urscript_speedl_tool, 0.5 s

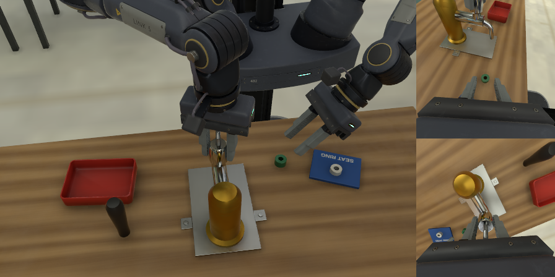R -1 521 459, 0 100 0, -95 0 30, 35. L 159 595 544, -67 72 -19, -27 0 96, 39. Camera 658, -3 73 68, 100 4 0

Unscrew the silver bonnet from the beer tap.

speedl(in_tool([0.002, 0.002, -0.001, 0.00, 0.00, -1.52]), a=5) # right
rq_move(140) # right
speedl(in_tool([0.000, 0.000, 0.000, 0.00, 0.00, 0.00]), a=5) # left
rq_move(164) # left
